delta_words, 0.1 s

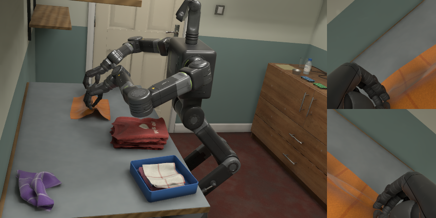R -314 717 1796, -11 99 -9, -95 -13 -30, 0, tips 16 44 122, 22 57 126, 4 54 124, -12 51 121, -27 53 109. L -262 714 1578, -12 99 3, 98 12 15, 0, tips 16 -43 122, 21 -57 125, 5 -57 124, -13 -52 122, -28 -55 109. Base. Camera 784, 5 40 92, 99 -13 0

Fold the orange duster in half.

R right 5 up 17 away 2 tipright 2t501511495i499489496m501497499r500500500l500500500 L right 5 up 16 away 1 ccw 1 tipright 2t501487495i499509497m500504498r500500500l500500500 B500500500
